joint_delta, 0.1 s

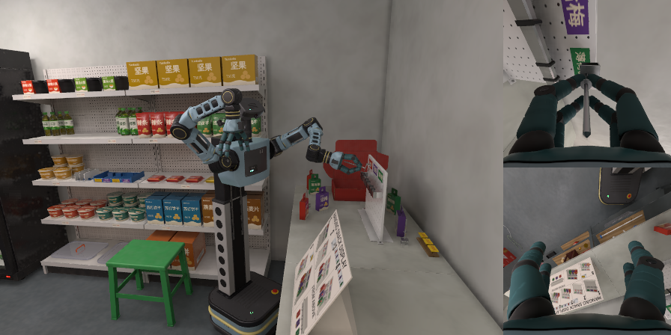R joints 19 137 11 98 -37 111 104, 303 -367 462, 0 0 -100, 0 100 0, 112, tips 19 -66 131, 19 66 131, -19 66 131, -19 -66 131. L joints 122 17 -120 96 -138 78 107, 655 100 338, 92 29 -25, 25 6 97, 0, tips 19 7 130, 19 -10 131, -19 -6 130, -19 6 130. Torso joints 704. Base. Camera 1150 -1254 701, -63 74 -25, 77 64 -4

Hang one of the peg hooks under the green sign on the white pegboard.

R502500500501501500501500 L397356447353417599602499t500495498i500508496m500506497r500495498 B500500500
